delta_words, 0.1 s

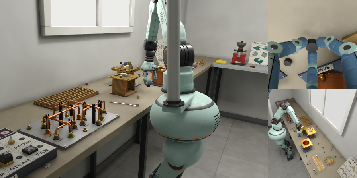R 111 398 1529, 0 100 0, -100 0 -2, 17, tips 0 -18 146, 14 8 146, -14 8 146. Base. Camera 1306, 1 28 96, 100 -5 0

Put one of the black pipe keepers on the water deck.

R left 7 up 43 near 10 ccw 1 close 15t500504498i493496497m507497497
